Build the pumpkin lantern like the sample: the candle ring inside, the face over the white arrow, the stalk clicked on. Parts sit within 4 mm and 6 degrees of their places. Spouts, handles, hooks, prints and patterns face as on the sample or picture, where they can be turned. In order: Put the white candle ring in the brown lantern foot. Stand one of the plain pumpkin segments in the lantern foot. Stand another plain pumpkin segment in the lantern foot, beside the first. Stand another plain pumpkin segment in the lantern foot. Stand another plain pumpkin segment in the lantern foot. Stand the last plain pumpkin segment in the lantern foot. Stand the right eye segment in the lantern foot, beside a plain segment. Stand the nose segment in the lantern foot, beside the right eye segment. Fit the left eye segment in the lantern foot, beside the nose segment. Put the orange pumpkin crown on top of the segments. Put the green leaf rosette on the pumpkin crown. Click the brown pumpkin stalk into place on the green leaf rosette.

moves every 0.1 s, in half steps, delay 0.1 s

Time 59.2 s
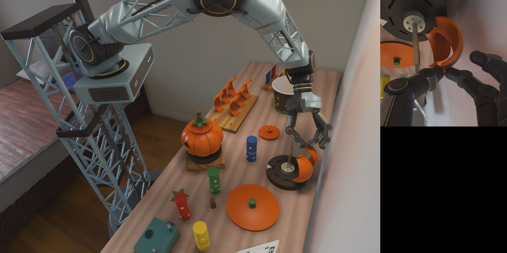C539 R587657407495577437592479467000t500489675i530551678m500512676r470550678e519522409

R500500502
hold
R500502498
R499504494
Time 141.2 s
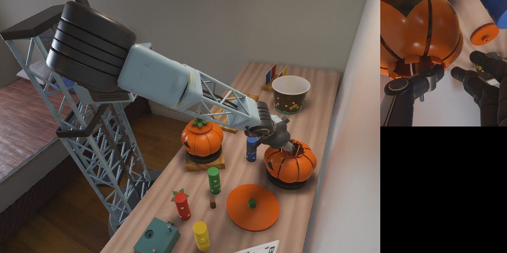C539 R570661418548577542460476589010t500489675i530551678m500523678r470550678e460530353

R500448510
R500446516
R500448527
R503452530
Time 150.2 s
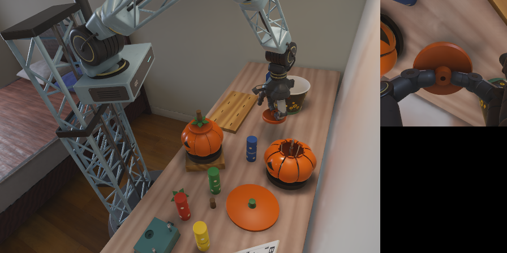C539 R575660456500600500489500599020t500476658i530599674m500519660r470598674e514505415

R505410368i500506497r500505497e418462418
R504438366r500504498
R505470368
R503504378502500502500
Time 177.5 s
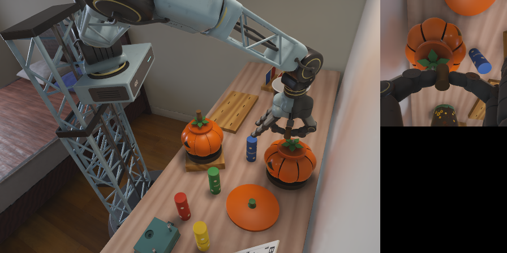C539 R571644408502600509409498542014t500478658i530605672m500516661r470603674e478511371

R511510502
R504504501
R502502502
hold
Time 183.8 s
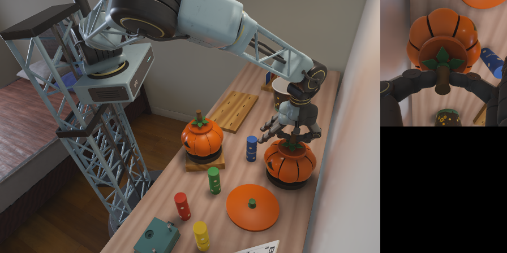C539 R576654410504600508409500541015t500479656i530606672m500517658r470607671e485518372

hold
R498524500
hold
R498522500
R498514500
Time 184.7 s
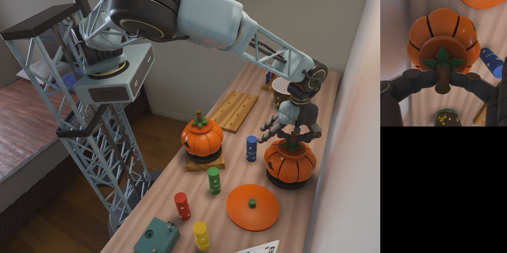C539 R576653410503600508409499541014t500479657i530606672m500516659r470607671e484518371

R500492500
R500496500
hold
hold
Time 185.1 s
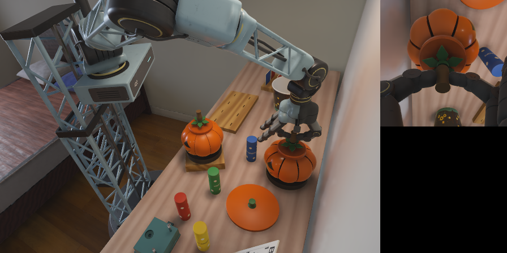C539 R575652410503600509409499541014t500479657i530606672m500516660r470607671e483517371

R500494500
R500488500
R500484500
R498484500
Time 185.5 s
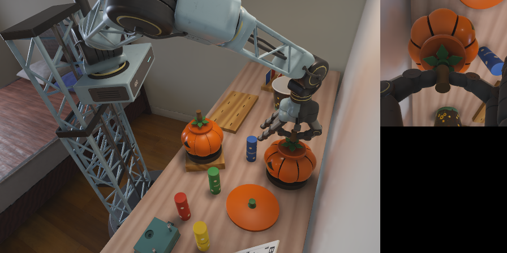C539 R575650410503600509409499541014t500479657i530606672m500516660r470607671e483516371

R500490500
R500494500
hold
hold
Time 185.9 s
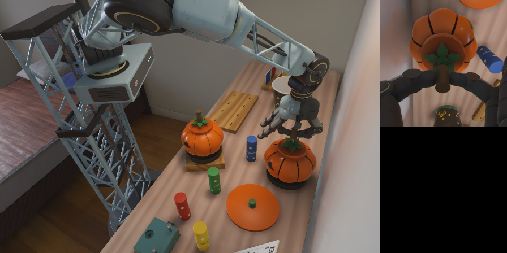C539 R575648410503600509409499541014t500479657i530606672m500516660r470607671e482515372

hold
R500504500
R500510500
R500510502
R500510502
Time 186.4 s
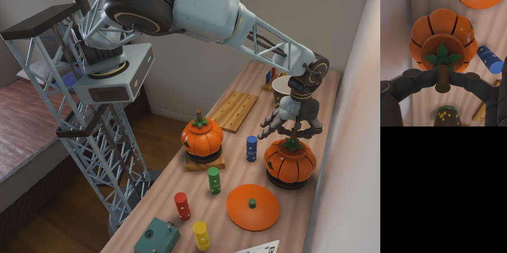C539 R575649410503600509409499541014t500479657i530606672m500516660r470607671e483515372

R500510500
R500512500
R500508500
hold
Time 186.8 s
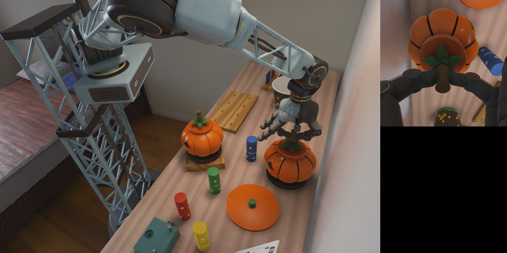C539 R575652410503600509409499541014t500479657i530606672m500516660r470607671e483516372

hold
R498508500
R500516500
R500520500
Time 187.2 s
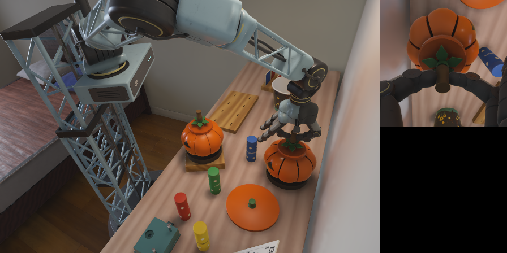C539 R575653410503600509409499541014t500479657i530606672m500516660r470607671e484517372

R498522500
R498528500
R498532500
R498534500
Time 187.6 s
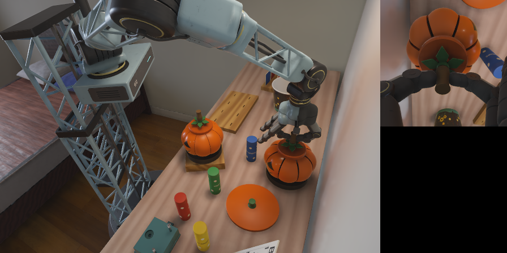C539 R576654410504600508409500541015t500479656i530606672m500517658r470607671e484518372

R498534500
R498534500
hold
hold
R498522500
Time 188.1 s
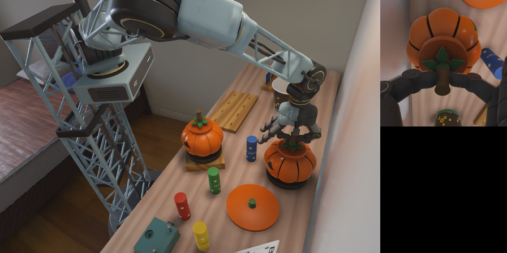C539 R576655410504600508409500541015t500479655i530606672m500517657r470607671e485518372

R498512500e499510494
R498504500
R498498500
R498496500
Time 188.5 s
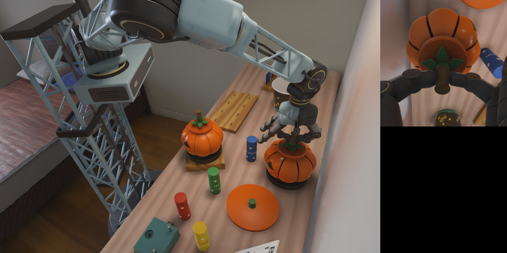C539 R575654410503600508409499541014t500479657i530606672m500516659r470607671e484518371

R498496500
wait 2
Rt500512494i500502499m500482490
Rt500504498i500501500m500493497
Rt500499500m500499500
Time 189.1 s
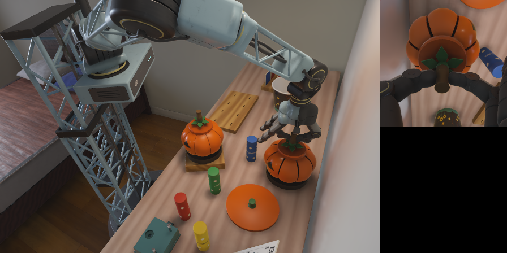C539 R575653410503600509409499541014t500478658i530606672m500516660r470607671e484518371

Rm500501500
Rt500499500
R500500500m500501499
Rt500497499m500503499
Rt500494499i500507496m500509500r500506496
Rt500489501i500507495m500512500r500507495
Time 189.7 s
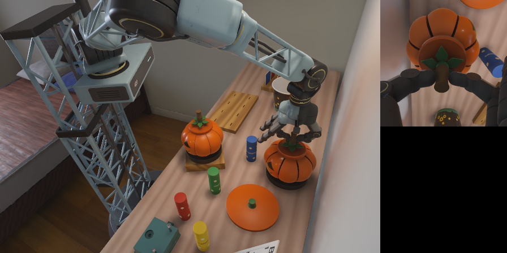C539 R575653410503600509409499541019t500476658i530605672m500518660r470607671e484517371

Rt500492500i500513490r500513490
Rt500497500i500514489
Ri500511491m500502500r500509493
Ri500507494r500508493
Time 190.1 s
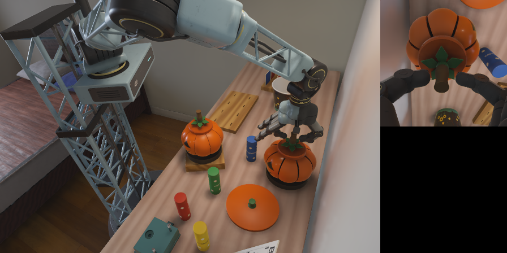C539 R575653410503600509409499541038t500467658i530615665m500529660r470615665e484517371

Rr500505496
R500498500r500503497
R500492500i500501499
R500482500r500502498
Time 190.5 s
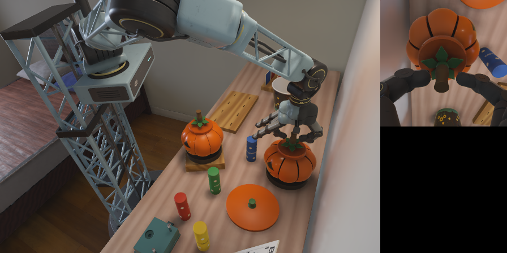C539 R575653410503600509409499541038t500468657i530624658m500530660r470623658e484517371

R500466500r500504496
R500450500
R498436500
R498428502e476464503
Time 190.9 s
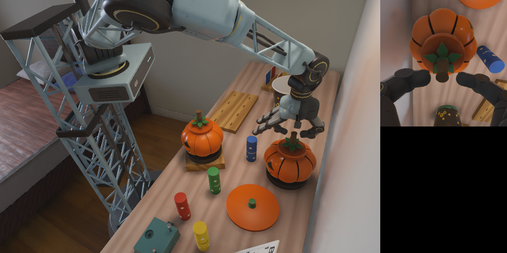C539 R575646410503600509409500541038t500468657i530624657m500530660r470622660e482513372

R500424502r500505496e477464505
R498426500e477464505
R500432500r500503497e479468507
R500444500e483474506
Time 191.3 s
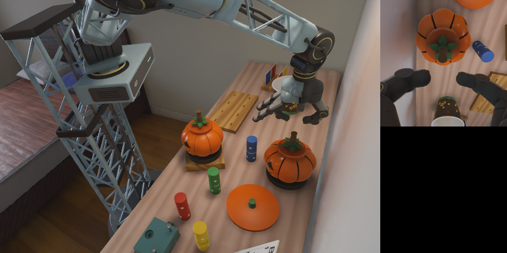C539 R575631410503600508409500541038t500468657i530624657m500530660r470624657e476505373

R500460498e489482505
R500474500
R500488500
hold
